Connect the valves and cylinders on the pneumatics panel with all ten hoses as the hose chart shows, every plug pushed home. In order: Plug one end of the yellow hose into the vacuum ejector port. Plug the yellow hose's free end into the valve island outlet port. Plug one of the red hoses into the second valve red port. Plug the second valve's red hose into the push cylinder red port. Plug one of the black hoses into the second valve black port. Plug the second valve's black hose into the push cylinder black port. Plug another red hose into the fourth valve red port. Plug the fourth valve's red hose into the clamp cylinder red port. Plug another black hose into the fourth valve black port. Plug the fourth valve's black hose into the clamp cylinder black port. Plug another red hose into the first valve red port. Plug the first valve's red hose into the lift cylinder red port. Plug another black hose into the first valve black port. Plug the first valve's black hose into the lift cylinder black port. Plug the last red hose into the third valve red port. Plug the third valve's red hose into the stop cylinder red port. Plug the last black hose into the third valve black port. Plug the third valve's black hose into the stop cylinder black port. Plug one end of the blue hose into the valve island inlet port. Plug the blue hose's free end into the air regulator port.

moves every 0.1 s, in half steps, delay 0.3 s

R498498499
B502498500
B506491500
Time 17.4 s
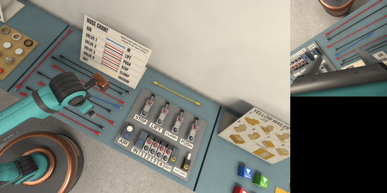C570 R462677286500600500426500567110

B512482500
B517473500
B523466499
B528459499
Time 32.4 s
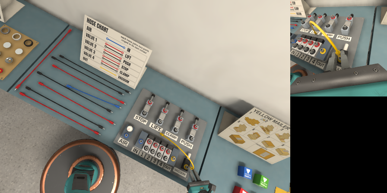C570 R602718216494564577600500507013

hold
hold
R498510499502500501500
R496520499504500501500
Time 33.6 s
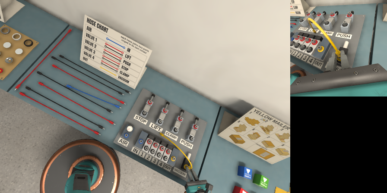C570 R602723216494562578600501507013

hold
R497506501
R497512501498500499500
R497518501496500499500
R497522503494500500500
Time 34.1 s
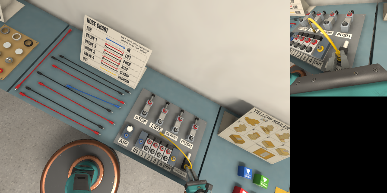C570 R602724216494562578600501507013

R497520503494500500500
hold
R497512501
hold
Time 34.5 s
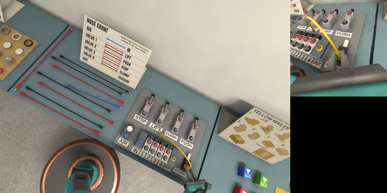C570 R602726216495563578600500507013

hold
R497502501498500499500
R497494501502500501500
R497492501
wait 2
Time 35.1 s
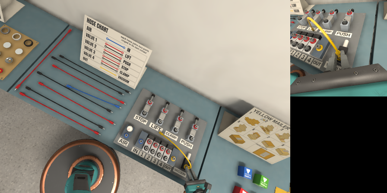C570 R602726216495563578600500507013

R497496501501500498513
R497496497
R499482478
R500464456
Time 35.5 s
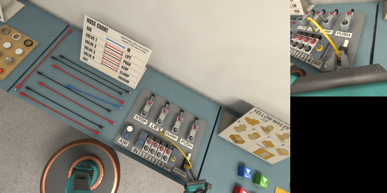C570 R602726216494563578600500507015

R500450443
R497448446
R478448472499496497500
R454446499499490489500
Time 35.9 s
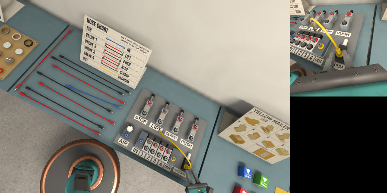C570 R603721210495563578600500507026

R429442529494472466500
R415442546489450446500
R415446552483430429500
R425452549483420423500
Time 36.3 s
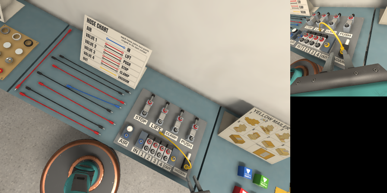C570 R598713207494563577599496511026

R431456544486414422500
R432458545485412425503
R433462549486408428500
R434466554485406432500
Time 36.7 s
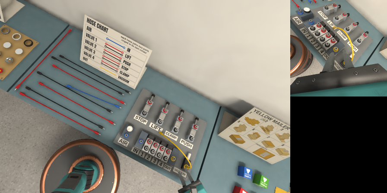C570 R582702217493574566567454559026

R436476559485402436500
R440484567486400441500
R448498573487398445500
R456508576488396448500
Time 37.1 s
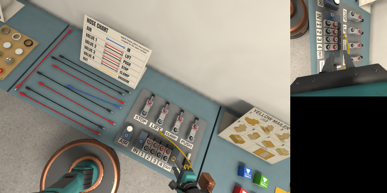C570 R571697225492583555507445583029

R463520578487394451500
R470530578487392456500
R476538578488390460500
R479540577488390466503
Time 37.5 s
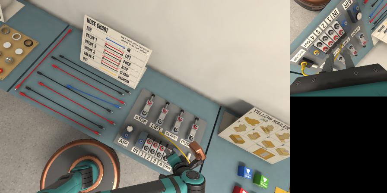C570 R562697239491591541436463568029

R481542576489388471500
R486546575487388475500
R491560577490394480500
R498570577490406484500
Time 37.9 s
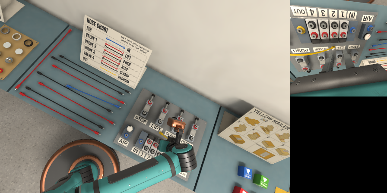C570 R558704254491596526401488508032

R506570565494434492500
R510558546497464497500
R509534524501486498500
hold
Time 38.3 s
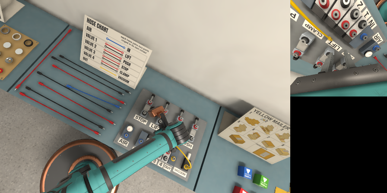C570 R557718269491599511418499442032

hold
hold
hold
R508508490500502500500
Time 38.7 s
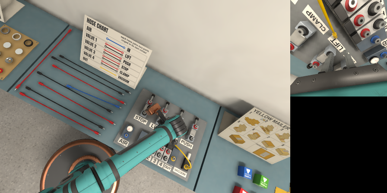C570 R558722273491599511422500437032

R515520480
R525532470
R526538466500502500500
R525540470
R516538476
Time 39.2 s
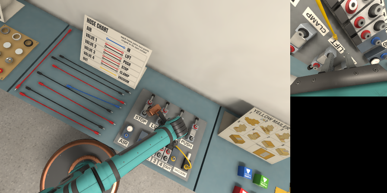C570 R560725270491599511422500438032

R509530484
R503522491
R501510496
hold
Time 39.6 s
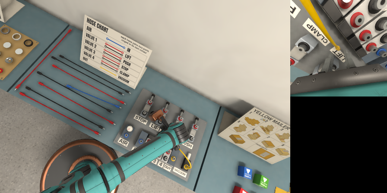C570 R564732266491599511421499438032

hold
R498496499500500500467
hold
R498498499
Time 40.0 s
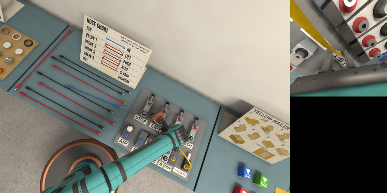C570 R565735265491599511421499438032

hold
hold
hold
R499474497
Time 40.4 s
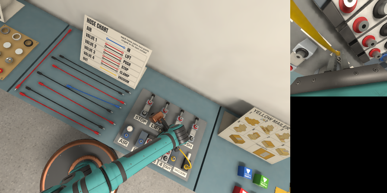C570 R565735265491599511421499438012

R502448494
R508422482497500497500
R515412467492498493500
R523420449476496477500
R526434435461494464500
R527456425448492453500
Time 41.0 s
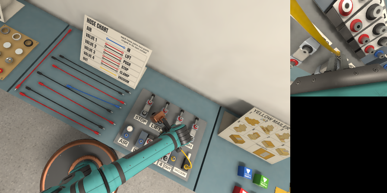C570 R566725263492599510421500438012

R529468419444490452500
R532478416444490452500
R533484412449490458500
R536494411466494470500
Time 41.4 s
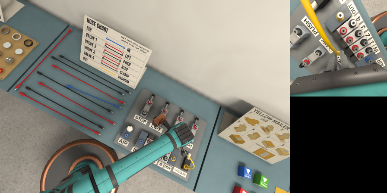C570 R571715252510599490423501436012

R536508417482498485500
R530522436
R521528463
R510522482
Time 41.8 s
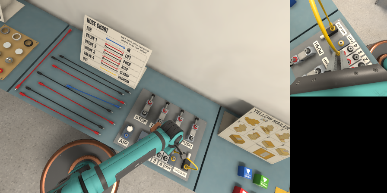C570 R577712237536586463428500431012

hold
hold
hold
hold
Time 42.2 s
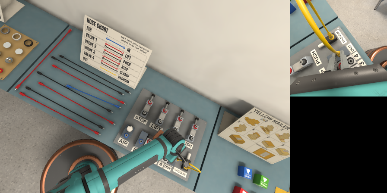C570 R582716228537584460427500431012

R498510499
R497520501501498498500
R497526501
R498524499
R498518499
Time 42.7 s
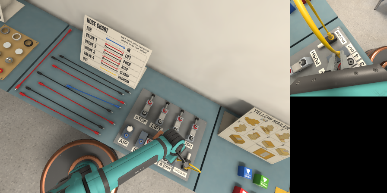C570 R582717228537584460428500431012

R498512499
R498506499
hold
hold
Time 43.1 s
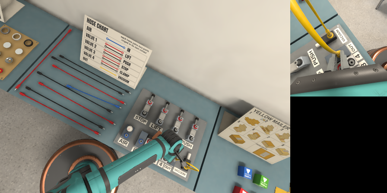C570 R582722228538584461428500431012

R500508500501500503500
R500516500503500503500
R500522500
R498522499504500501500
R500522500
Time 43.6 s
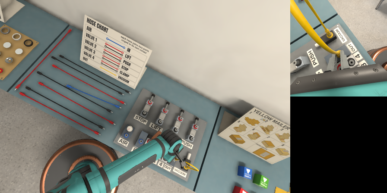C570 R582723228538584461428500431012

hold
hold
R498504499
R498496499500498500500
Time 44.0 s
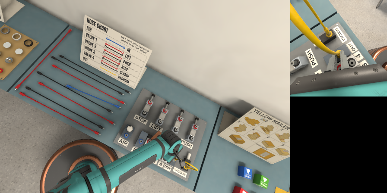C570 R582725228538584461428500431012

R498494499
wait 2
R498496499501500498515
R497494503
R488476511
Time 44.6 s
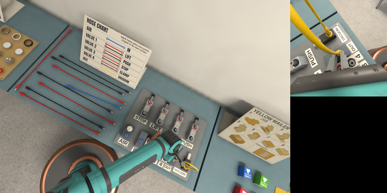C570 R582725228538584461428500430012

R478454522
R469438530
R463436534
R449448544501504498500
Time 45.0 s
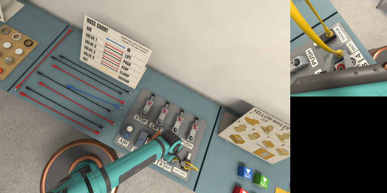C570 R582724229538584461428500430027

R431462557504512493500
R413476572516532482500
R402486579529554470500
R405494578539570460500
